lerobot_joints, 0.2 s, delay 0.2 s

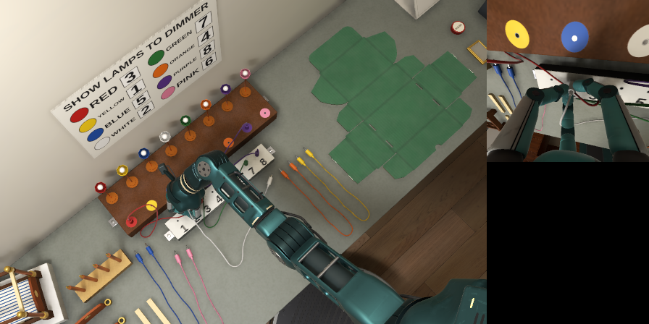R joints 22 45 44 45 -75 118, 614 -107 835, -4 22 -98, -80 -59 -10, 3, tips 0 -6 151, 16 9 152, -5 3 151. Torso joints 675. Base. Camera 352 89 2211, 13 -27 -96, -91 -41 0
{"j1.pos": 22.1, "j2.pos": 45.1, "j3.pos": 43.6, "j4.pos": 45.3, "j5.pos": -75.3, "j6.pos": 118.3, "grip.pos": 2, "thumb_x.pos": 0.0, "thumb_y.pos": -5.9, "thumb_z.pos": 150.9, "index_x.pos": 16.0, "index_y.pos": 9.2, "index_z.pos": 151.9, "middle_x.pos": -5.0, "middle_y.pos": 2.9, "middle_z.pos": 150.6, "t1.pos": 675.0, "forward.pos": 0.0, "left.pos": 0.0, "turn_left.pos": 0.0}

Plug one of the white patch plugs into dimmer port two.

{"j1.pos": 22.1, "j2.pos": 46.9, "j3.pos": 36.3, "j4.pos": 46.4, "j5.pos": -71.7, "j6.pos": 114.5, "grip.pos": 25, "thumb_x.pos": 0.0, "thumb_y.pos": 22.9, "thumb_z.pos": 129.1, "index_x.pos": -21.8, "index_y.pos": -12.6, "index_z.pos": 120.0, "middle_x.pos": 28.9, "middle_y.pos": -17.0, "middle_z.pos": 115.8, "t1.pos": 674.5, "forward.pos": 0.0, "left.pos": 0.0, "turn_left.pos": 0.0}
